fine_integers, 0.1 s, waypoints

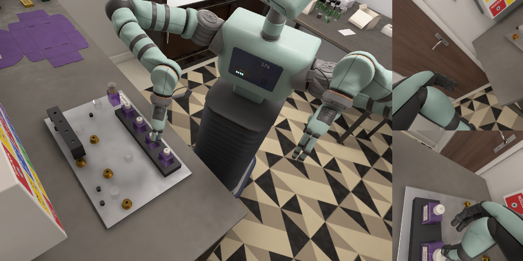R 485 -163 129, -10 -15 -98, 92 37 -15, 34, tips 12 16 104, 21 62 106, 5 63 106. L 413 227 311, 0 0 -100, -100 0 0, 81, tips 13 10 103, 18 -89 104, 3 -90 105. Base. Camera 905 119 784, -60 -22 -77, -49 86 14
48507,-16321,12917,17385,26001,-2844,3376,1205,1614,10439,2055,6243,10567,534,6257,10564,41313,22750,31076,22212,-22205,54,8060,1274,1034,10331,1782,-8908,10424,344,-8958,10523,0,0,0

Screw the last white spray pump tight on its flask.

48605,-16102,12922,15081,27249,-2769,3478,1229,1612,10497,2051,6236,10569,531,6244,10563,41359,22743,31055,22220,-22200,-32,8060,1274,1034,10331,1782,-8907,10424,344,-8958,10523,-14,-12,-1
